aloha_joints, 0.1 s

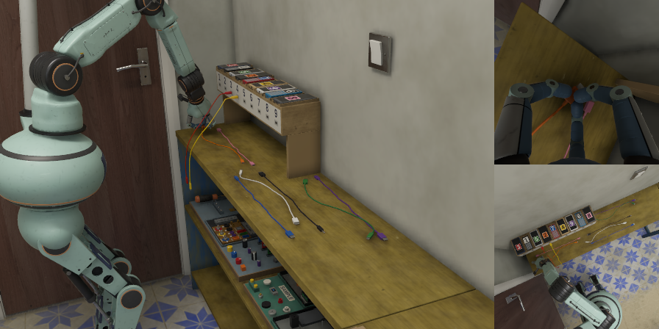R joints -19 48 102 -79 -17 104, 522 275 787, 30 44 -85, 95 -13 27, 8, tips 0 -16 133, 4 2 131, -13 8 133. Torso joints 277. Base. Camera -199 -1724 1460, 38 85 -37, 90 -43 -5
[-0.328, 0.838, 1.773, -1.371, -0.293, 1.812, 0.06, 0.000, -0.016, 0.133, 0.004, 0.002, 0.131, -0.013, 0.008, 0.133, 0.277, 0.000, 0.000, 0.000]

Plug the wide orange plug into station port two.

[-0.341, 0.831, 1.798, -1.121, -0.252, 1.675, 0.00, 0.000, -0.012, 0.131, 0.004, 0.002, 0.131, -0.010, 0.004, 0.131, 0.277, 0.000, 0.000, 0.000]
